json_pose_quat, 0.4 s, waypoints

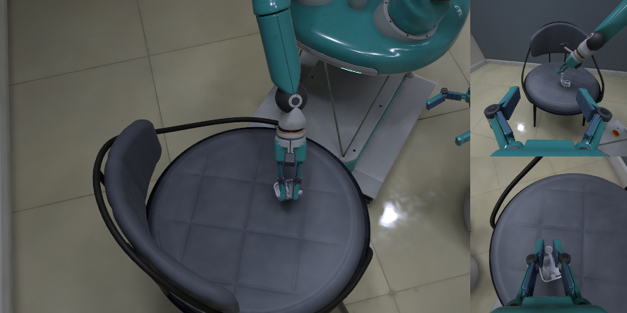R 610 99 565, 52 29 -80, 49 -87 0, 16. L 381 338 733, 81 -55 -22, -57 -82 -4, 96. Camera 1162 358 1722, -42 -31 -85, -53 85 -5
{"right": {"position": [0.610, 0.099, 0.565], "rotation": [0.080, -0.917, -0.241, -0.306], "gripper": 0.016}, "left": {"position": [0.381, 0.338, 0.733], "rotation": [0.170, 0.741, -0.245, 0.601], "gripper": 0.096}}

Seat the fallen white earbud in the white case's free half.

{"right": {"position": [0.580, 0.060, 0.557], "rotation": [0.087, -0.909, -0.240, -0.329], "gripper": 0.013}}
